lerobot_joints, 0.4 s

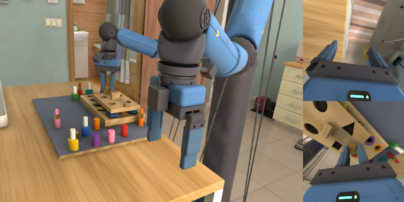R joints 2 -9 116 -1 -107 128, 363 -243 109, 0 0 -100, 77 -64 0, 27. L joints 23 21 91 1 -113 -23, 504 384 186, 0 0 -100, 0 100 0, 94. Torso joints 793. Base. Camera 761 705 409, -52 -79 -32, -85 53 7
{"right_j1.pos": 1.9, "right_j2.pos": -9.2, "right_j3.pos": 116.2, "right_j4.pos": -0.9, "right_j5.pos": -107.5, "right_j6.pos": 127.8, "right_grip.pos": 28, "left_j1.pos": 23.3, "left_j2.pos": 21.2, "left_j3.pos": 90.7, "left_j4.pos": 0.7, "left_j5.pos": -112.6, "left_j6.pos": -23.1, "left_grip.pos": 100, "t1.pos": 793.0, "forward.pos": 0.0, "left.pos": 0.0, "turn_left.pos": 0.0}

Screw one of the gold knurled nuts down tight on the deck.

{"right_j1.pos": 1.6, "right_j2.pos": -9.2, "right_j3.pos": 116.2, "right_j4.pos": -0.9, "right_j5.pos": -107.4, "right_j6.pos": 167.6, "right_grip.pos": 44, "left_j1.pos": 23.4, "left_j2.pos": 21.2, "left_j3.pos": 90.6, "left_j4.pos": 0.7, "left_j5.pos": -112.5, "left_j6.pos": -23.1, "left_grip.pos": 100, "t1.pos": 793.0, "forward.pos": 0.2, "left.pos": 0.1, "turn_left.pos": 0.0}
